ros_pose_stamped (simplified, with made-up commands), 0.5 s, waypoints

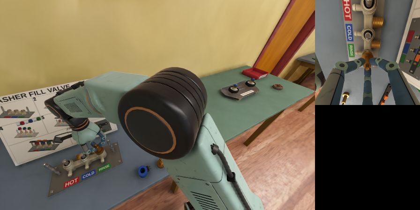R 394 359 1032, -1 0 -100, 93 -37 -1, 14, tips 0 -15 147, 13 7 146, -13 8 147. Base. Camera 53 183 1516, 70 -25 -67, -33 -94 0
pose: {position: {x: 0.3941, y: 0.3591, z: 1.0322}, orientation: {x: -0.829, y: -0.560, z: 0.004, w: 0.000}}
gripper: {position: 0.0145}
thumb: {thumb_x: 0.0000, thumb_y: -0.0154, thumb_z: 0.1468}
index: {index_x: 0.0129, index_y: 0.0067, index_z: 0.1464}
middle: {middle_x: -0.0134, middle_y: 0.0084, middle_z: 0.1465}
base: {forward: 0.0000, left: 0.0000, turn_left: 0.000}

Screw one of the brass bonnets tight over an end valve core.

pose: {position: {x: 0.3941, y: 0.3568, z: 1.0321}, orientation: {x: -0.999, y: -0.041, z: 0.007, w: -0.001}}
gripper: {position: 0.0002}
thumb: {thumb_x: 0.0000, thumb_y: -0.0038, thumb_z: 0.1412}
index: {index_x: -0.0040, index_y: 0.0017, index_z: 0.1375}
middle: {middle_x: -0.0012, middle_y: -0.0051, middle_z: 0.1375}
base: {forward: -0.0001, left: 0.0000, turn_left: 0.000}
